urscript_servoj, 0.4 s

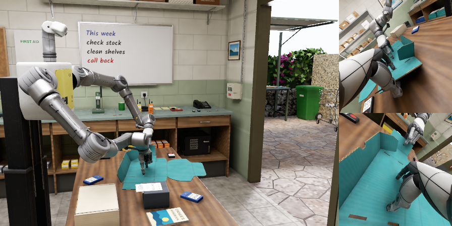R joints 42 19 -72 93 46 -48 -6, 513 110 17, 5 0 -100, 14 99 1, 58, tips 10 0 134, 16 100 136, 7 47 80, -11 44 71. L joints 53 71 -110 80 0 47 39, 491 358 56, 1 -26 -97, -3 97 -26, 24, tips 15 -22 122, 17 -78 124, 7 -47 80, -11 -43 71. Torso joints 866. Base. Camera 689 -1428 619, -2 98 -17, 100 2 0
servoj([0.7273, 0.3272, -1.2527, 1.6163, 0.7974, -0.8444, -0.1025]) # right
rq_move(113) # right
set_thumb([0.010, 0.000, 0.134]) # right
set_index([0.016, 0.100, 0.136]) # right
set_middle([0.007, 0.047, 0.080]) # right
set_ring([-0.011, 0.044, 0.071]) # right
servoj([0.9266, 1.2418, -1.9210, 1.4034, 0.0025, 0.8274, 0.6799]) # left
rq_move(195) # left
set_thumb([0.015, -0.022, 0.122]) # left
set_index([0.017, -0.078, 0.124]) # left
set_middle([0.007, -0.047, 0.080]) # left
set_ring([-0.011, -0.043, 0.071]) # left
set_torso([0.866])
set_base([0.000, 0.000, 0.0000])

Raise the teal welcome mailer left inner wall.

servoj([0.7158, 0.3201, -1.2635, 1.5729, 0.8127, -0.8119, -0.1330]) # right
rq_move(150) # right
set_thumb([0.014, 0.025, 0.135]) # right
set_index([0.017, 0.085, 0.137]) # right
servoj([1.0491, 1.2912, -1.9206, 1.6399, -0.0704, 0.6704, 0.8423]) # left
rq_move(197) # left
set_thumb([0.015, -0.024, 0.122]) # left
set_torso([0.865])
set_base([0.000, 0.000, -0.0003])
